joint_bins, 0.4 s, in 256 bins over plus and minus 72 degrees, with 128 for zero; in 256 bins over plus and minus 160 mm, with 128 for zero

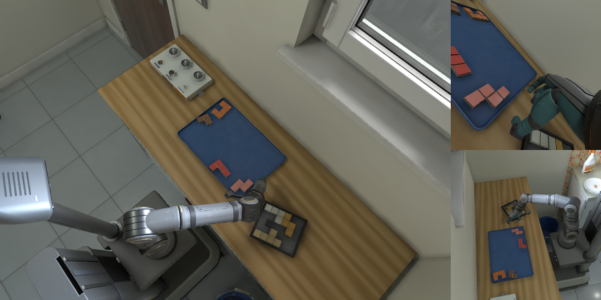R joints 8 1 -24 105 36 53 -57, 453 -133 59, -1 10 -100, 98 18 1, 37, tips 12 5 95, 12 74 96, 6 36 62. Torso joints 375. Base. Camera 195 -253 1119, 25 28 -93, 74 -67 0

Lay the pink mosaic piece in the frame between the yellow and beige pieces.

130 133 128 136 148 131 129 119 128 128 128 128 128 128 128 128 128 128 128 128 128
